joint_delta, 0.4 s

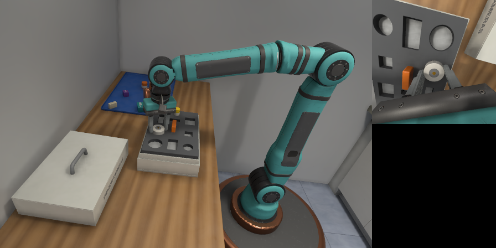R joints -18 -7 110 0 77 70, 557 163 928, 0 0 -100, 78 62 0, 47. Base. Camera 322 850 1442, 16 -82 -55, -96 -26 12

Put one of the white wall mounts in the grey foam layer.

R500500501500499500515 B500500500
